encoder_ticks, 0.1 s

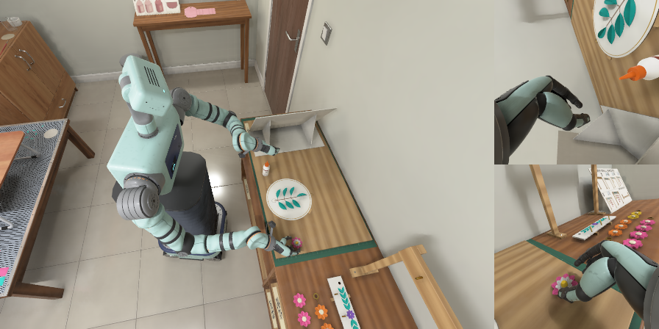R joints 20 12 -3 91 6 -51 102, 611 -243 48, 66 48 -57, 59 -81 0, 30, tips 12 10 105, 13 69 105, 5 37 62. L joints 45 30 -42 121 40 -133 50, 504 167 190, 38 69 -61, -88 47 0, 6, tips 13 -26 104, 13 -53 105, 5 -36 62. Torso joints 266. Base. Camera 410 -517 1065, -3 55 -83, 100 7 1
2273,2180,2019,3085,2120,1472,3208,30,12,10,105,13,69,105,5,37,62,2556,2389,1575,3428,2508,535,2621,6,13,-26,104,13,-53,105,5,-36,62,266,0,0,2048

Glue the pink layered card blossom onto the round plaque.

2289,2168,1996,3032,2035,1496,3286,31,12,10,105,13,69,105,5,37,62,2556,2389,1575,3427,2508,535,2621,6,13,-27,105,13,-53,105,5,-36,62,266,0,0,2048
